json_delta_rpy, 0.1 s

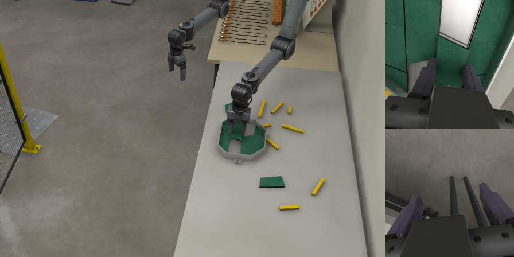R 491 -101 59, 0 0 -100, 0 -100 0, 94. L 504 405 39, 0 0 -100, 68 -73 0, 44. Base. Camera 1488 1453 1301, -43 -61 -66, -82 57 1

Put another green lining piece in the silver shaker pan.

{"left": {"position": {"x": -0.5, "y": 0.0, "z": -2.8}, "grip": 0.37}}
